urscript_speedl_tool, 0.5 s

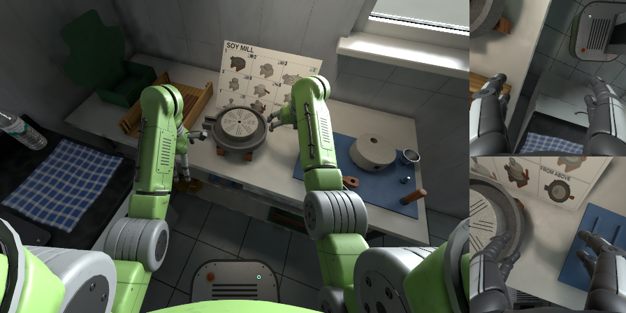R 197 597 519, 1 93 37, 100 -1 2, 105, tips 19 -65 147, 18 56 147, -18 57 147, -18 -57 147. L -169 593 364, 0 100 0, 2 0 -100, 126, tips 18 74 147, 18 -74 147, -18 -74 147, -18 74 147. Base. Camera 754, 0 85 53, 100 0 0

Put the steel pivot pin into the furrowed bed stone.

speedl(in_tool([-0.070, 0.233, -0.006, -0.17, 0.10, 0.33]), a=5) # right
rq_move(118) # right
set_thumb([0.000, 0.029, 0.000]) # right
set_index([0.000, -0.036, 0.000]) # right
set_middle([0.000, -0.033, 0.000]) # right
set_ring([0.000, 0.035, 0.000]) # right
speedl(in_tool([0.000, 0.000, 0.000, 0.00, 0.00, 0.00]), a=5) # left
rq_move(0) # left
set_thumb([0.000, 0.000, 0.000]) # left
set_index([0.000, 0.000, 0.000]) # left
set_middle([0.000, 0.000, 0.000]) # left
set_ring([0.000, 0.000, 0.000]) # left
set_base([0.000, 0.000, 0.000])
